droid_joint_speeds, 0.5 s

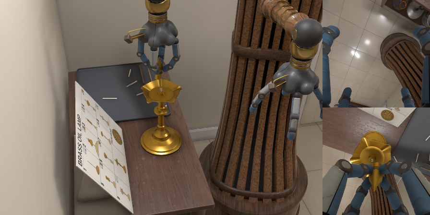R joints -79 -58 75 129 56 -100 -147, 424 -450 347, -1 0 -100, -100 7 1, 24, tips 0 -22 177, 21 0 177, 0 21 176, -22 0 177. L joints -90 46 92 107 -47 -101 76, 534 -12 289, 0 0 -100, 0 -100 0, 195, tips 0 110 179, 110 0 179, 0 -110 179, -110 0 179. Torso joints 699. Base. Camera 1589 -261 1134, -76 -12 -63, -15 99 0

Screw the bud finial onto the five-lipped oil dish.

[-0.06, -0.01, -0.10, -0.06, -0.06, 0.11, -0.20, 0.95, 0.000, 0.000, 0.000, 0.000, 0.000, 0.000, 0.000, 0.000, 0.000, 0.000, 0.000, 0.000, 0.00, 0.00, 0.00, 0.00, 0.00, 0.00, 0.00, 0.00, 0.000, 0.000, 0.000, 0.000, 0.000, 0.000, 0.000, 0.000, 0.000, 0.000, 0.000, 0.000, 0.000, 0.000, 0.000, 0.000]
